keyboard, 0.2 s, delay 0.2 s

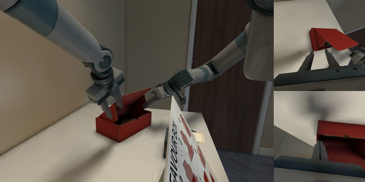R 49 285 870, -60 65 47, -64 -4 -76, 2. L -84 228 639, 11 80 59, 58 -53 62, 50. Base. Camera 393, 0 23 97, 100 -2 0

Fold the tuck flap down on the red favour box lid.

R> x2 L> d1 r1 e1 l4
